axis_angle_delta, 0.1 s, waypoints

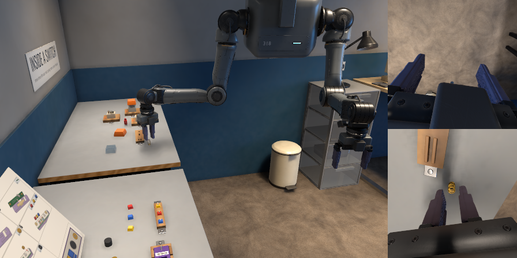R 163 -636 47, 0 -1 -100, -62 79 0, 26. L 495 194 89, 0 0 -100, 0 -100 0, 94. Base. Camera 1476 -327 643, -92 -6 -39, -6 100 -2

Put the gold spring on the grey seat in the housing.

right position: 0.0 0.0 -1.2; rotation: 0.74 0.09 0.66 0.5
left position: 0.0 0.0 0.1
base: 0.0 0.0 0.0
